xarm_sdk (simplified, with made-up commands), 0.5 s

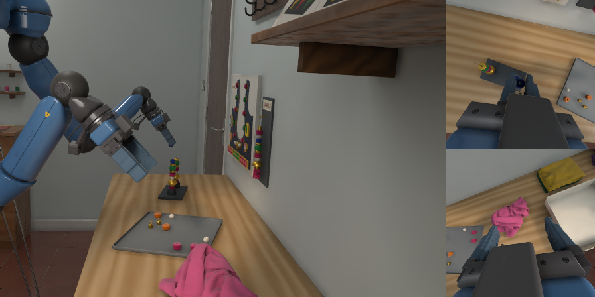R 536 -230 316, 70 0 -71, 0 -100 0, 94. L 465 640 240, 56 10 -82, 18 -98 1, 21. Camera 720 -1113 515, -2 99 -16, 100 3 5
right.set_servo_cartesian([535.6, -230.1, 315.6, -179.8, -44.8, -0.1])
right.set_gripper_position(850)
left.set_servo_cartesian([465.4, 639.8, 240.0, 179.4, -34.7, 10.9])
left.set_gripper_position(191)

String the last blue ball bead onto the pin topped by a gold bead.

right.set_servo_cartesian([535.7, -230.1, 315.6, -179.9, -44.8, -0.1])
left.set_servo_cartesian([476.8, 746.9, 237.3, 180.1, -34.6, 16.0])
left.set_gripper_position(4)
